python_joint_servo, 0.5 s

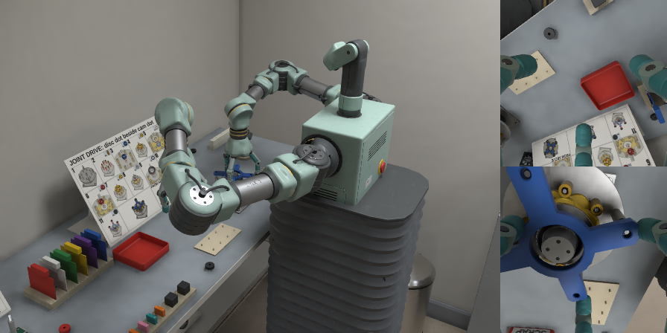R joints 97 18 -100 114 -116 95 88, 406 -25 117, 0 0 -100, -93 37 0, 106, tips 0 -64 147, 51 29 147, -52 30 147. L joints 107 78 -78 124 -128 144 82, 327 393 268, 0 0 -100, 1 100 0, 92, tips 0 54 147, 47 -27 147, -46 -27 146. Torso joints 337. Base. Camera -448 1335 1004, 45 -76 -47, -86 -52 1
right.servo_j([1.701, 0.321, -1.750, 1.988, -2.017, 1.663, 1.528])
right.gripper.move(0.106)
right.move_thumb(0.000, -0.064, 0.147)
right.move_index(0.051, 0.029, 0.147)
right.move_middle(-0.052, 0.030, 0.147)
left.servo_j([1.863, 1.367, -1.362, 2.169, -2.229, 2.518, 1.438])
left.gripper.move(0.092)
left.move_thumb(0.000, 0.054, 0.147)
left.move_index(0.047, -0.027, 0.147)
left.move_middle(-0.046, -0.027, 0.146)
torso.move(0.337)
base.move(0.000, 0.000, 0.000)

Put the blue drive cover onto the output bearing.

right.servo_j([1.678, 0.317, -1.765, 1.984, -2.039, 1.647, 1.540])
right.gripper.move(0.091)
right.move_thumb(0.000, -0.055, 0.147)
right.move_index(0.040, 0.023, 0.147)
right.move_middle(-0.042, 0.023, 0.147)
left.move_middle(-0.047, -0.027, 0.146)
